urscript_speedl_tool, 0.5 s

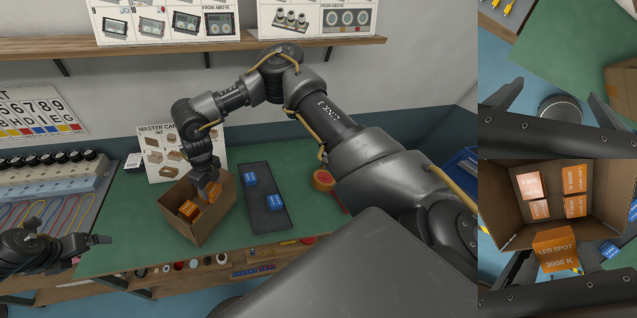R -99 514 357, 8 100 -5, 48 0 88, 57. L -447 553 167, -6 94 32, 88 -10 46, 110. Base. Head -29 45. Camera 754, 0 71 70, 100 0 0

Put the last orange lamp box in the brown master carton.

speedl(in_tool([0.066, -0.081, -0.005, 0.01, 0.00, 0.10]), a=5) # right
rq_move(143) # right
speedl(in_tool([0.000, 0.000, 0.000, 0.00, 0.00, 0.00]), a=5) # left
rq_move(0) # left
set_base([0.000, 0.000, 0.000])
set_head([0.00, 0.00])
